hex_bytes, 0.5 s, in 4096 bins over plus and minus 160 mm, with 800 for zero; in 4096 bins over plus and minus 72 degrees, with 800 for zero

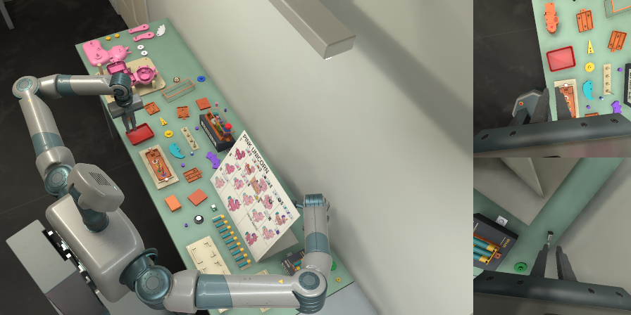R 378 1551 774, 24 96 13, 50 -24 83, 21. L -384 1453 1171, 0 100 0, 88 0 48, 15. Base. Camera 2421, 3 81 58, 100 -4 0

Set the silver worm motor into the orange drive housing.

80E7ED83F800800800D5F800800800800800800E13800800800
